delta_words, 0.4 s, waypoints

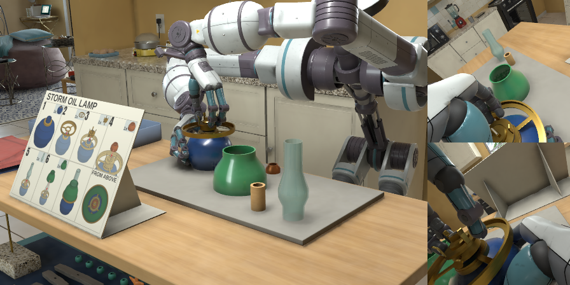R -48 503 1647, 58 45 -68, -76 0 -65, 119, tips 21 -19 149, 30 134 152, 6 125 155. L -38 402 1636, -2 100 1, -61 -2 79, 56, tips 22 -20 153, 34 -96 155, 9 -96 155. Camera 1418, -1 28 96, 100 4 0

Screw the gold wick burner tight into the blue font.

R right 1 near 1 tipaway 0 close 6t501521504i497478506m501494500 L down 7 ccw 4 tipright 1 close 18t500496500i500503499m501501500
